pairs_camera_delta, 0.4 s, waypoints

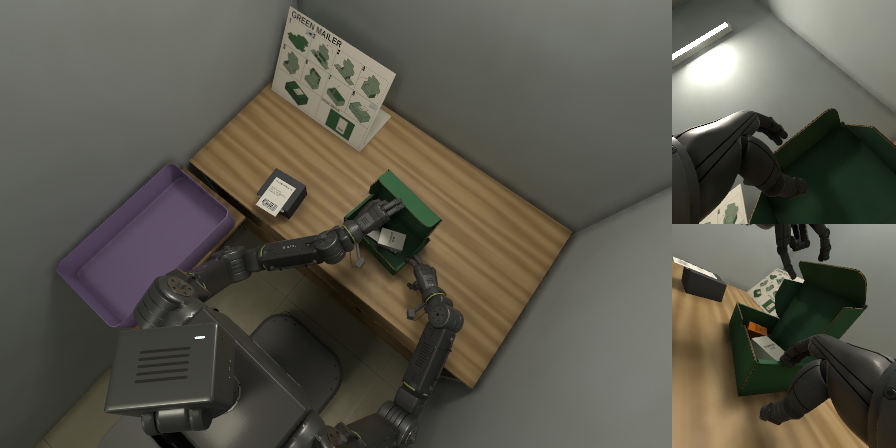R 221 147 1144, -27 0 96, -3 -100 -1, 60, tips 12 3 105, 20 75 106, 6 75 105, -8 34 55, -18 33 51. L 156 -33 1038, 69 -28 67, -45 56 69, 56, tips 13 -5 104, 20 -76 105, 7 -73 105, -8 -33 54, -18 -33 49. Base. Camera 1223, 1 -32 -95

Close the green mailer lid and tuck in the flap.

R: position x=-1 y=+3 z=+5 rotation rx=-1.2 ry=-0.2 rz=-0.6 grip=-2 thumb thumb_x=+0 thumb_y=+0 thumb_z=+0 index index_x=+0 index_y=+1 index_z=+0 middle middle_x=-2 middle_y=-6 middle_z=+1 ring ring_x=+0 ring_y=+0 ring_z=-1 little little_x=+1 little_y=+0 little_z=+0 | L: position x=-4 y=+7 z=-1 rotation rx=-2.2 ry=-3.9 rz=+2.0 grip=+1 thumb thumb_x=+0 thumb_y=+0 thumb_z=+0 index index_x=+0 index_y=+2 index_z=+1 middle middle_x=-1 middle_y=-1 middle_z=+0 ring ring_x=+0 ring_y=+0 ring_z=+0 little little_x=+0 little_y=+0 little_z=+0 | base forward=+0 left=+0 turn_left=+0.0
